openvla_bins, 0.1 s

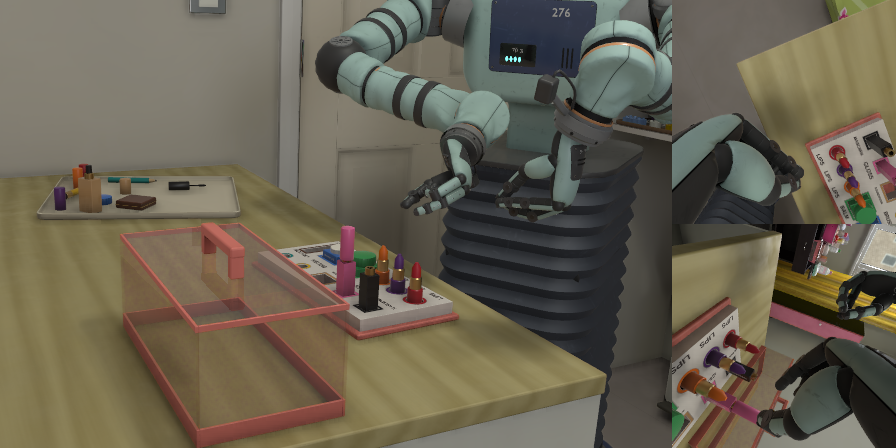R 107 -25 1086, -83 54 -17, 34 25 -91, 15, tips 13 20 105, 13 58 106, 5 36 62. L 203 -27 961, -72 30 63, -36 -93 4, 0, tips 10 -34 103, 18 -39 104, 3 -42 105. Base. Camera 1195, 4 -96 -27

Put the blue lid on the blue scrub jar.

127 128 128 128 128 128 47 128 128 128 128 128 128 128 128 128 127 128 128 128 128 128 0 128 128 128 128 128 128 128 128 128 118 116 134
